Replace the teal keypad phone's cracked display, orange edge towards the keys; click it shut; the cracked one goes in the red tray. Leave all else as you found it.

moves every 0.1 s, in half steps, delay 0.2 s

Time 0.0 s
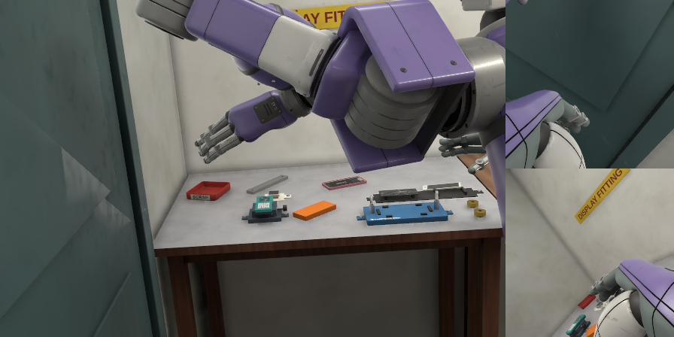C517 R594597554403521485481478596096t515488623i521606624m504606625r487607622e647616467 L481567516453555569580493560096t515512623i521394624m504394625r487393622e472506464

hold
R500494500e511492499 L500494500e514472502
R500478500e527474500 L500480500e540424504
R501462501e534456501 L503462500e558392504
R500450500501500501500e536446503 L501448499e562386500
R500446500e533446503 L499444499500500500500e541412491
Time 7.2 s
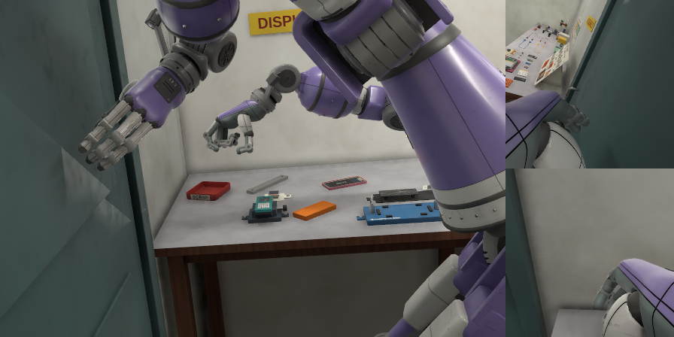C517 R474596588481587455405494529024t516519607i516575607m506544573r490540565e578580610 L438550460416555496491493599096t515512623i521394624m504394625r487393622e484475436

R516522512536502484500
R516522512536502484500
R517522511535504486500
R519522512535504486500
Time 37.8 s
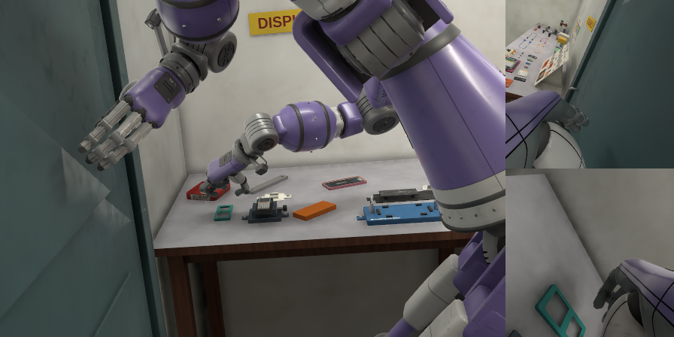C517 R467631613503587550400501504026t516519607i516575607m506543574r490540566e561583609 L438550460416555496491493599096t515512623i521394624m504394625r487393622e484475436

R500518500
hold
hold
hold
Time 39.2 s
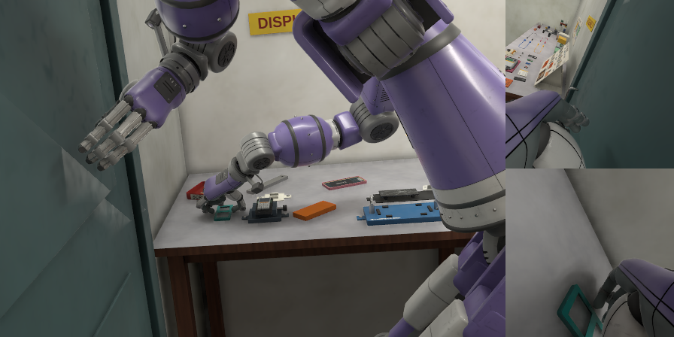C517 R465640613503587550400500505026t516519607i516575607m506543574r490540566e560585606 L438550460416555496491493599096t515512623i521394624m504394625r487393622e484475436

Ri500495501
Rt499500499i500497499m500500499
Rt500504498i501494497m500500497r500500497
Rt500508497i501492496
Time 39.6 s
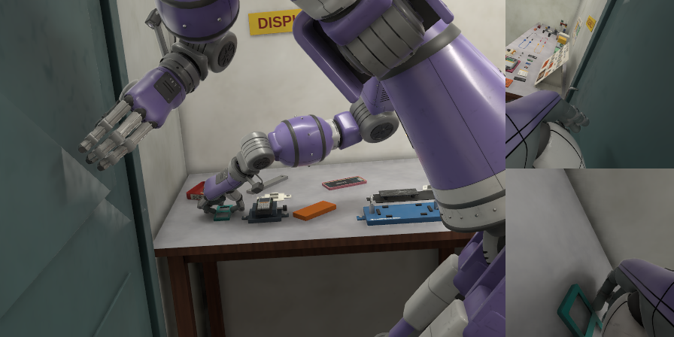C517 R465639613502587550400500505020t517522607i517571608m506543574r490540566e560585606 L438550460416555496491493599096t515512623i521394624m504394625r487393622e484475436

Rm500500497r500500497
Rt501510497i502490497m500500497r500500497
Rm500500497
Rm500500497r500500497
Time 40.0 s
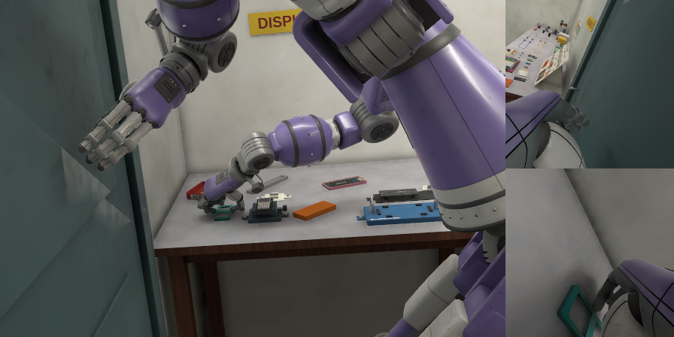C517 R465640613503587550400500505021t517521607i517571607m506543570r490540562e560585606 L438550460416555496491493599096t515512623i521394624m504394625r487393622e484475436

Rm500500497r500501497
hold
Rm500500497r500501497
hold
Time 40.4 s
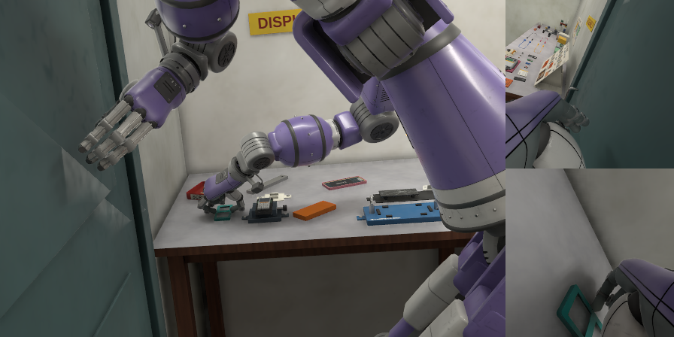C517 R465639613502587550400500505020t517521607i517571608m506544565r490541558e560585606 L438550460416555496491493599096t515512623i521394624m504394625r487393622e484475436

hold
Rm500501498r500501499
R500500500
R500496500
R500494500
R500484500e499492510
R500472500e501488514
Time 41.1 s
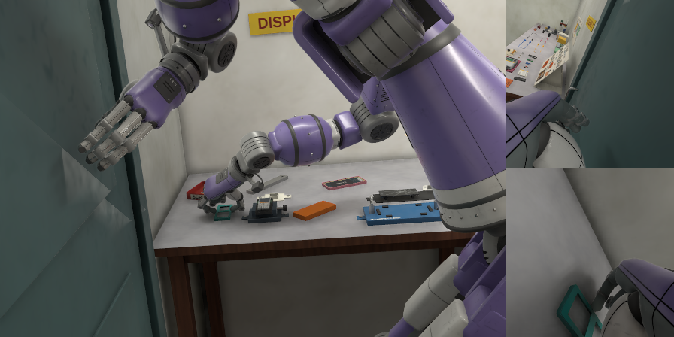C517 R466639613503587550400500505021t517522607i517571608m506545563r490542556e560585606 L438550460416555496491493599096t515512623i521394624m504394625r487393622e484475436

R504456498e504486517
R511442497e507484520
R531444487e519482520
R554460476
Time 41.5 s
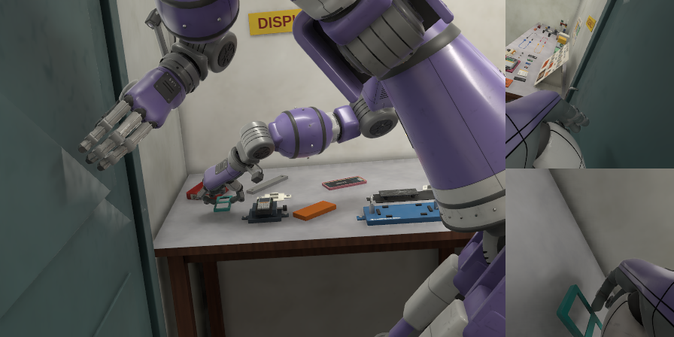C517 R467630612502587550400500505021t517522607i517571608m506545563r490542556e561582610 L437550460416555496491493599096t515512623i521394624m504394625r487393622e484475436

R573480467
R586492462
R580502465
R562508473
